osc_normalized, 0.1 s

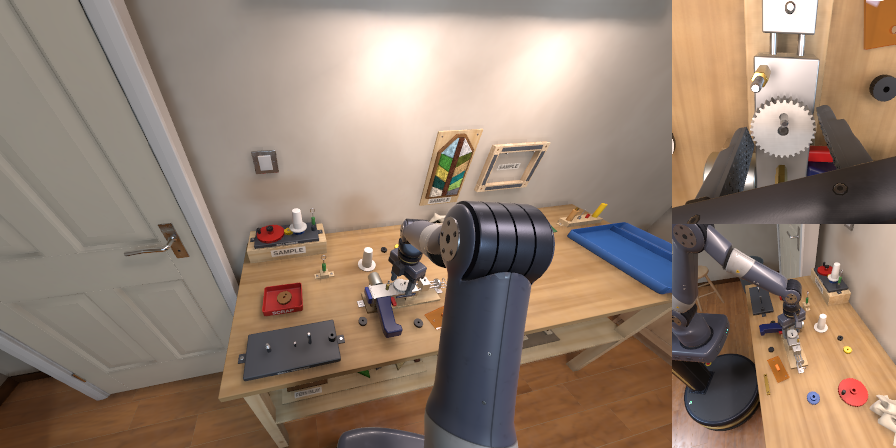R 537 20 896, 0 0 -100, -78 -62 0, 58. Base. Camera 28 166 1501, 80 12 -59, 14 -99 0

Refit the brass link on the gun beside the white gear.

[0.000, -0.001, 0.050, 0.000, 0.000, 0.000, -0.05, 0.000, 0.000, 0.000]
